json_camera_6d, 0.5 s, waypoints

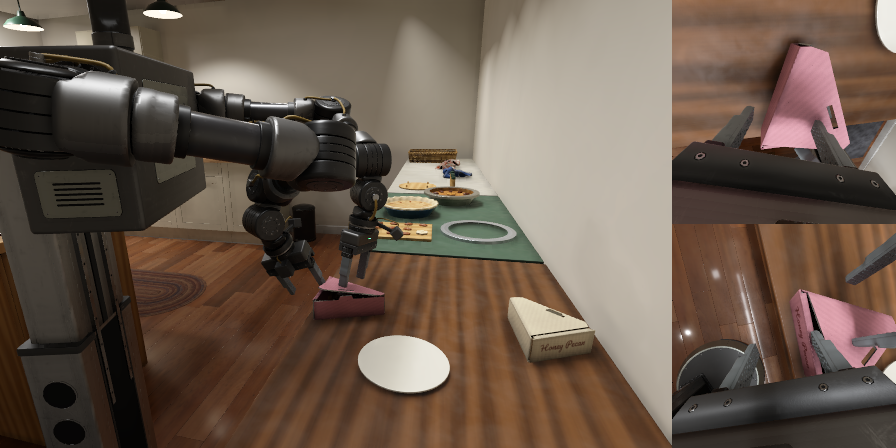R -73 151 940, 41 75 53, 91 -25 -34, 73. L 41 130 934, -17 96 21, -51 10 -86, 81. Base. Camera 1320, -2 -96 -28
{"right": {"position": [-0.073, 0.151, 0.940], "rotation": [0.120, -0.615, 0.779, 0.905, -0.254, -0.340], "gripper": 0.073}, "left": {"position": [0.041, 0.130, 0.934], "rotation": [0.846, 0.249, -0.471, -0.505, 0.098, -0.857], "gripper": 0.081}, "base": [0.000, 0.000, 0.000]}

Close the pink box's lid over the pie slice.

{"right": {"position": [-0.072, 0.152, 0.941], "rotation": [0.126, -0.619, 0.775, 0.908, -0.243, -0.341], "gripper": 0.073}, "left": {"position": [0.043, 0.139, 0.939], "rotation": [0.848, 0.245, -0.470, -0.507, 0.114, -0.855], "gripper": 0.080}, "base": [0.000, 0.000, 0.000]}
